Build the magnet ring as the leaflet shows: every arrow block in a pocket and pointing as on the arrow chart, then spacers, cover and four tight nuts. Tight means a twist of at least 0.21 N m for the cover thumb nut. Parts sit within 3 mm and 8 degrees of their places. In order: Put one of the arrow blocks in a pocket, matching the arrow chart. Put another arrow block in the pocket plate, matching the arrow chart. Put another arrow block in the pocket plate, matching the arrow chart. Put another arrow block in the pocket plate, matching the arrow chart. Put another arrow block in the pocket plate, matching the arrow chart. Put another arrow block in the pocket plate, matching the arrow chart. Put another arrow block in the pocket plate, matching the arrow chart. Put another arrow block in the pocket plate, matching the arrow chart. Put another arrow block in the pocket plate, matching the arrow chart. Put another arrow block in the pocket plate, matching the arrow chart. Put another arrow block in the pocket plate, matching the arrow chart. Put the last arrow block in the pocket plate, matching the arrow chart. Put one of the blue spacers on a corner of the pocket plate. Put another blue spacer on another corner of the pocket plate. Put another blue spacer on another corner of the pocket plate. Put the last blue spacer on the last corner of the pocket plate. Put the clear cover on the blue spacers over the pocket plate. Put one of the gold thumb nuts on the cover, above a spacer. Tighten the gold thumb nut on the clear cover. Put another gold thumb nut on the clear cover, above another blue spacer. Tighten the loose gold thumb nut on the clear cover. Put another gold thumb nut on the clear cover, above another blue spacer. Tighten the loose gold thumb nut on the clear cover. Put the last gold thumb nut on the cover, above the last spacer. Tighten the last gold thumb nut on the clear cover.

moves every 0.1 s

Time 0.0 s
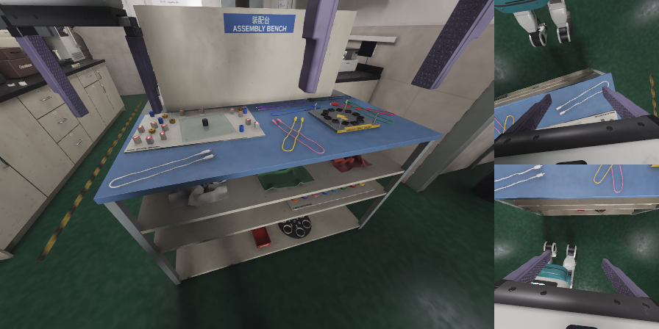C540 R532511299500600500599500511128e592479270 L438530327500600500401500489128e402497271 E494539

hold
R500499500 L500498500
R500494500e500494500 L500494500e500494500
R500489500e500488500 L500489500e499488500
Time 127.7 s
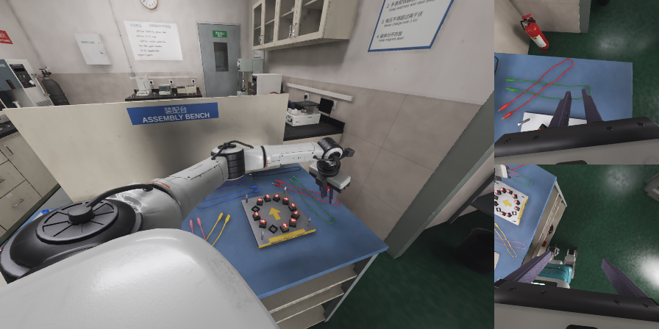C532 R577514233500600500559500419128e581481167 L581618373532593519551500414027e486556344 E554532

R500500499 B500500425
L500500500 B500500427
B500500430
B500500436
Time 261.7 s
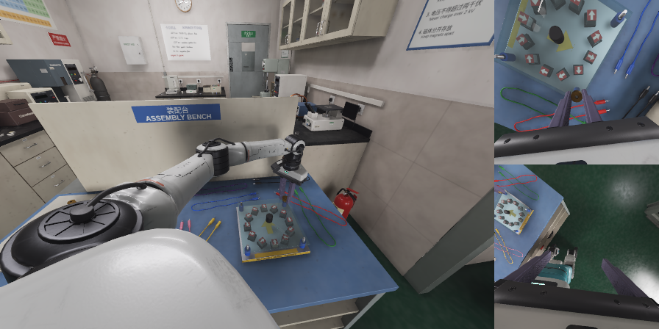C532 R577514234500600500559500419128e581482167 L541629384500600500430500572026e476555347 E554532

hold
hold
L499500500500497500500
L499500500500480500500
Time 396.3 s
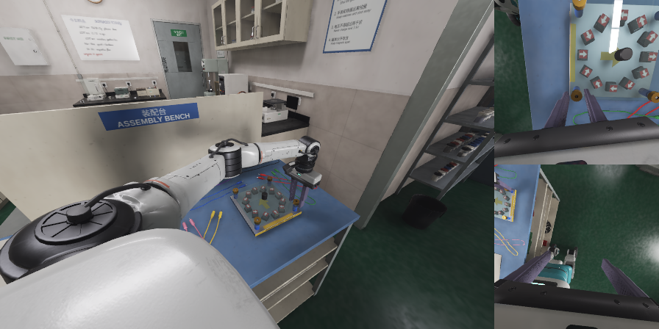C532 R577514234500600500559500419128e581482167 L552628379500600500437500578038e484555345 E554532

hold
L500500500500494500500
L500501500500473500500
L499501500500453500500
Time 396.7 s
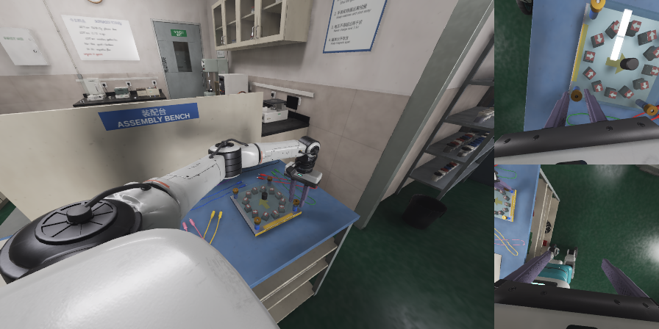C532 R577514234500600500559500419128e581482167 L552628379500600500418500558038e484555345 E554532

L499501500500445500500
L500501501500444500500
L501501500500444500500
L500500500500444500500
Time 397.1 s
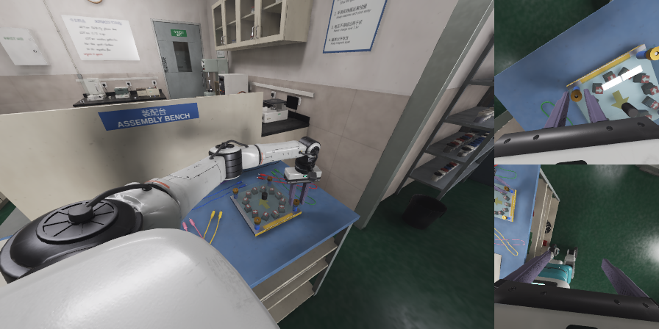C532 R577514234500600500559500419128e581482167 L552629379500600500403500476038e485556345 E554532

L500500500500444500500
L500500500500444500500
L500500500500444499500
L500501500500443499500
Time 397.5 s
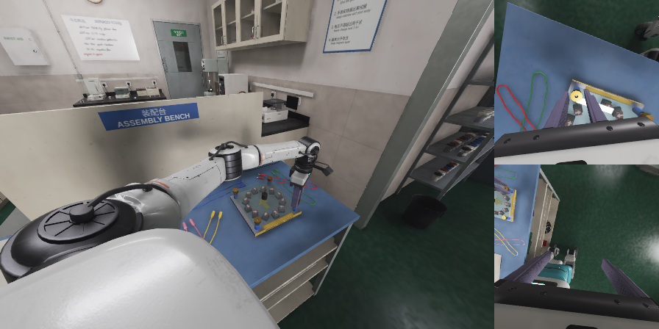C532 R577514234500600500559500419128e581482167 L551629379500600500445500416038e485556345 E554532

L500501500500443500500
L500501499500444500500
L501500499500444500500
L500500500500444500500
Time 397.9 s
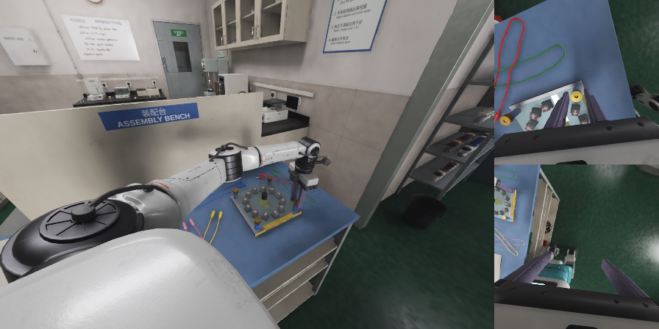C532 R577514234500600500559500419128e581482167 L552629379500600500539500408038e485557344 E554532

L500500500500444500500
L500501500500444500500
L500501500500444500500
L500501500500444500500
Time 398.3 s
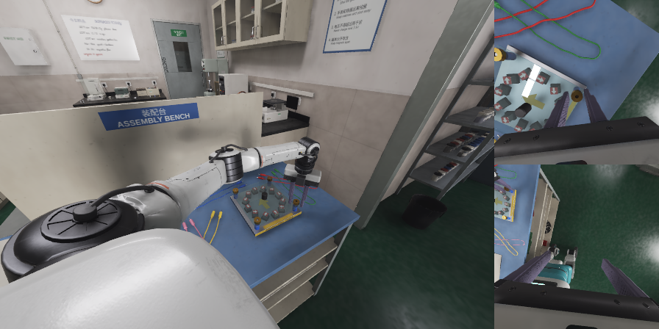C532 R577514234500600500559500419128e581482167 L551629379500600500595500469038e485558344 E554532

L501500500500444500500
L500500500500444500500
L500500500500443500500
L500501500500443500500
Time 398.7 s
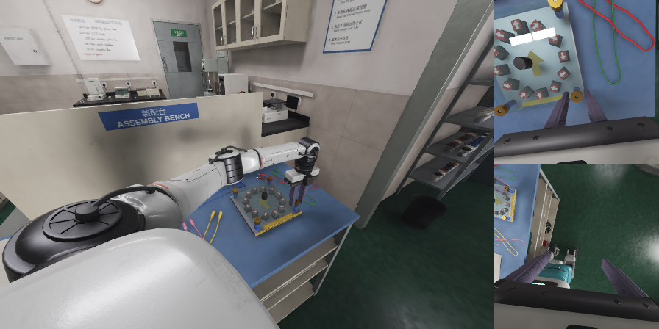C532 R577514234500600500559500419128e581482167 L552629379500600500585500552038e485560344 E554532

L500501499500444500500
L500501499500444500500
L500500500500444501500
L500500500500449500463
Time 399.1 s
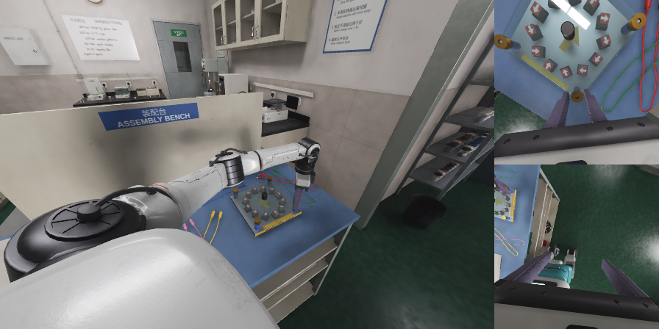C532 R577514234500600500559500419128e581482167 L552630378500600500517500598038e485561343 E554532

L500500500500470500500
hold
L500500500500499500500
hold
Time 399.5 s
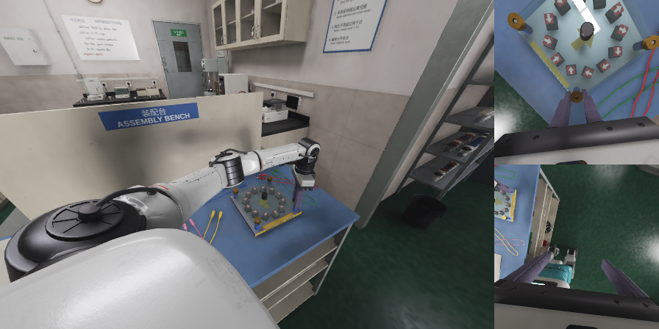C532 R577514234500600500559500419128e581482167 L552630379500600500500500600027e485561343 E554532

hold
L500500499500506500500
L500500499500526500500
L500500499500547500500
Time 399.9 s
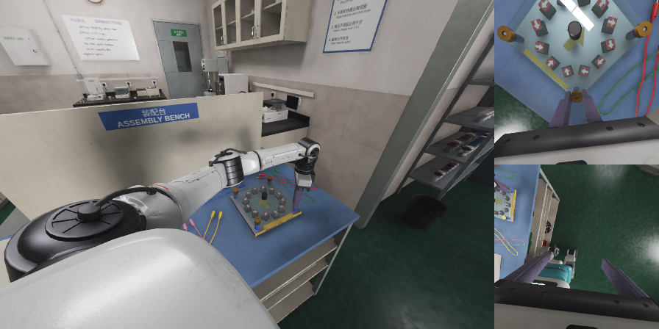C532 R577514234500600500559500419128e581482167 L552630379500600500526500596027e485561343 E554532

L500500499500556500500
L500500499500557500500
L500500499500557500500
L500500499500557500500
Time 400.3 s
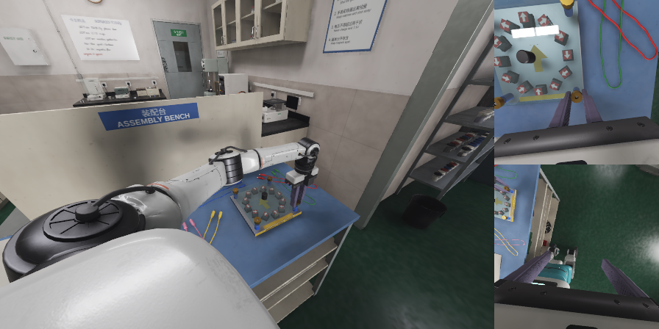C532 R577514234500600500559500419128e581482167 L552630379500600500590500543027e485560344 E554532

L500500499500558501500
L500500499500558501500
L500500499500557500500
L500500499500557500500
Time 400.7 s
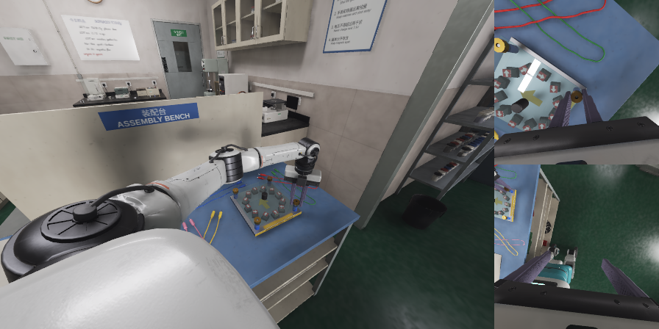C532 R577514234500600500559500419128e581482167 L552630379500600500591500459027e485558344 E554532

L500500499500557500500
L500500499500556500500
L499500499500556501500
L499500499500557501500
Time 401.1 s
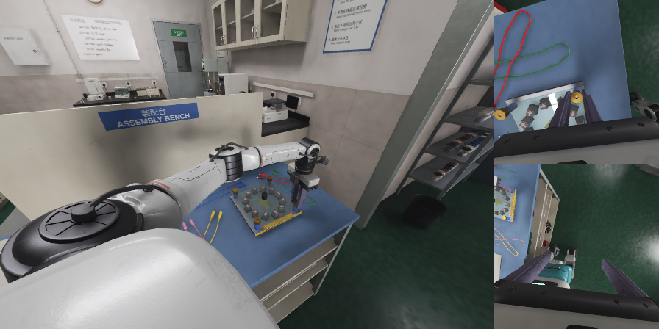C532 R577514234500600500559500419128e581482167 L552630379500600500528500404027e485557344 E554532

L499500499500557500500
L499500499500556500500
L499500499500556500500
L499500499500557501500
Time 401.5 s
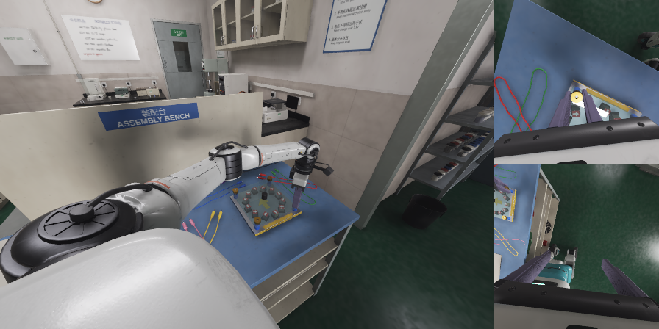C532 R577514234500600500559500419128e581482167 L552630378500600500446500416027e485556344 E554532

L499500500500557501500
L499500500500556500500
L499500500500556500500
L500500500500556500500
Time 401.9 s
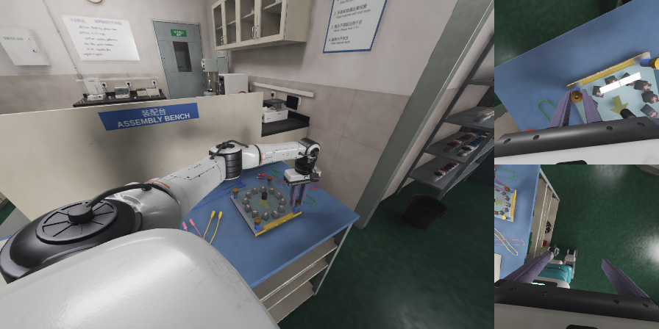C532 R577514234500600500559500419128e581482167 L552630378500600500401500487027e485556345 E554532

L500500500500556500500
L500500500500556500500
L500500500500556500500
L500500500500551500500
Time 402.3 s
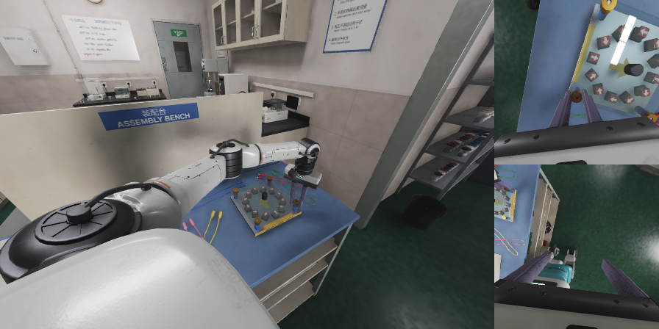C532 R577514234500600500559500419128e581482167 L552630379500600500424500565027e485555345 E554532

L500500500500531500500
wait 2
L500500500500500500514
L500500500500500500511
hold
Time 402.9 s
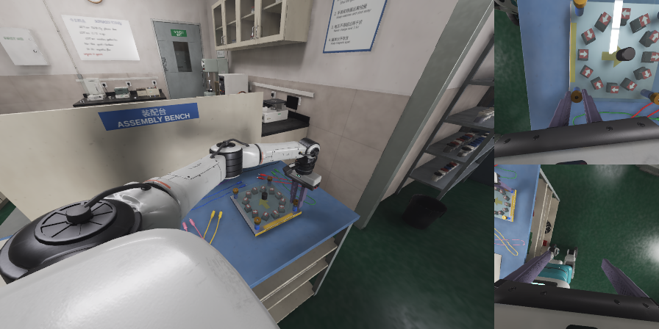C532 R577514234500600500559500419128e581482167 L552630379500600500437500578027e485555345 E554532

hold
hold
hold
hold
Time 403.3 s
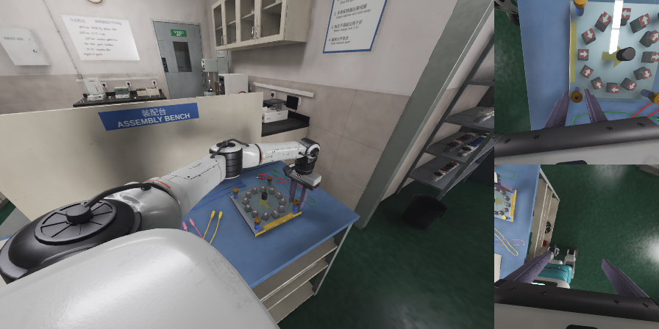C532 R577514234500600500559500419128e581482167 L552630379500600500437500578038e485555345 E554532

L500500500500485500500
L500500500500462500500
L500500500500448500500
L500500500500444500500
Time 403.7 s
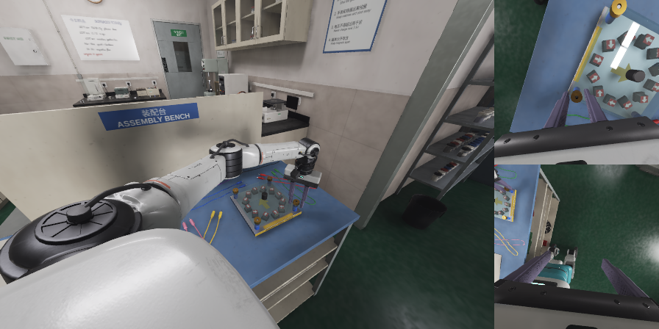C532 R577514234500600500559500419128e581482167 L552630379500600500408500539038e485555345 E554532

L500500499500444500500
L500500499500444500500
L500500500500444500500
L500500500500444500500
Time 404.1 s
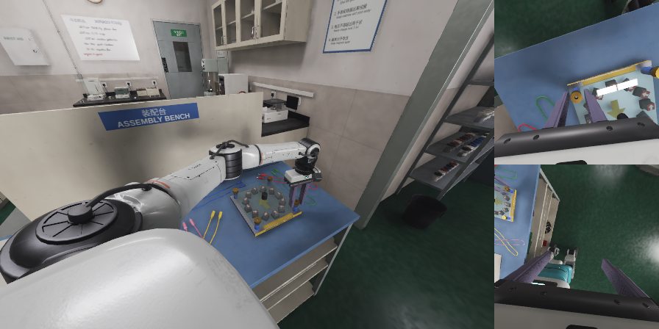C532 R577514234500600500559500419128e581482167 L552630378500600500410500456038e485556345 E554532

L500500500500443500500e501505499
L500500500500443500500
L500500500500444500500
L500500500500444500500
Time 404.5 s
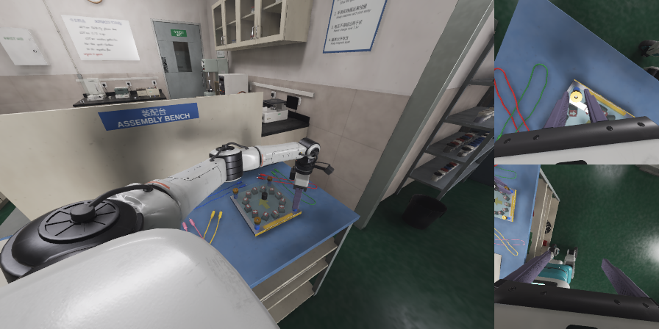C532 R577514234500600500559500419128e581482167 L552630378500600500475500403038e485557344 E554532

L500500500500444500500
L501500500501444500500
L500500500501444500500
L500500500500444500500
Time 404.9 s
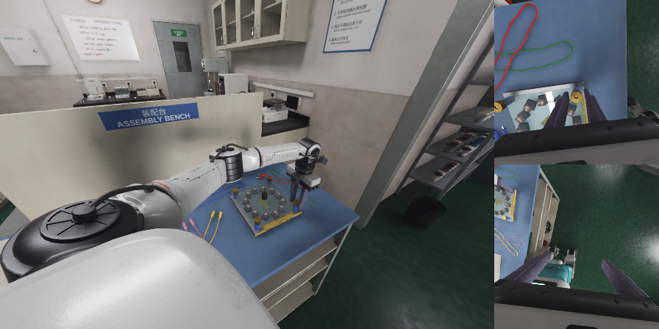C532 R577514234500600500559500419128e581482167 L552630378500600500557500418038e485558344 E554532

L500500500500444500500
L500500500500444500500
L500500500500444500500
L500500500500443500500
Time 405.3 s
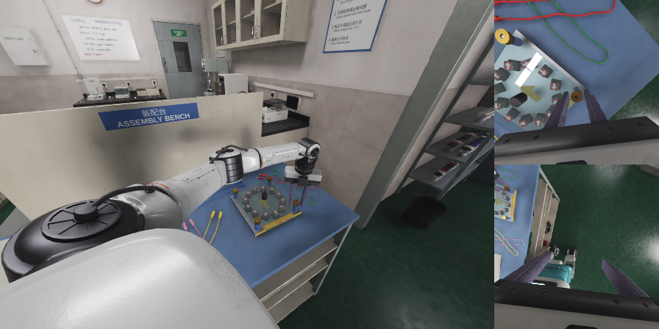C532 R577514234500600500559500419128e581482167 L552630379500600500599500490038e485559344 E554532

L500500500500443500500
L500499500500444500500
L500499500500444500500
L500500500500444500500
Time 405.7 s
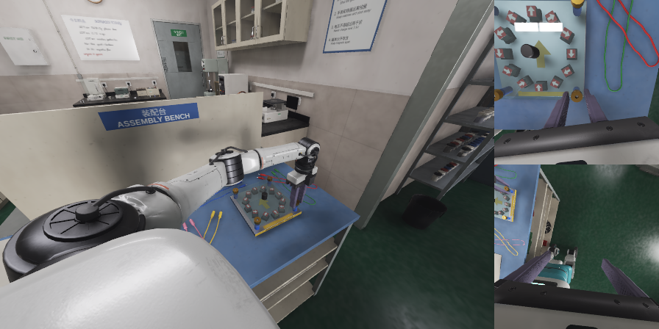C532 R577514234500600500559500419128e581482167 L552630379500600500579500561038e485560343 E554532

L500501500500444500500
L500500500500444500462
L500500500500459500500
L500500500500482500500
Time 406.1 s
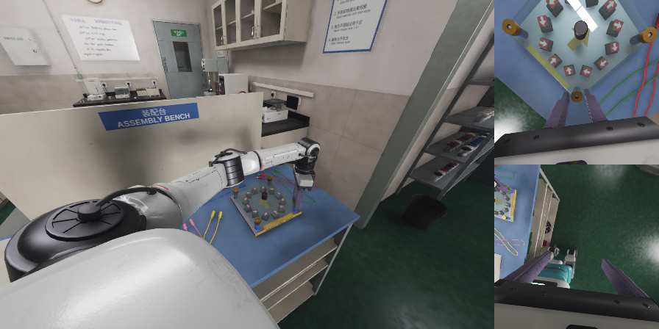C532 R577514234500600500559500419128e581482167 L552630378500600500504500600038e485561343 E554532

hold
hold
L500500499500500500500
hold
L500500499500515500500
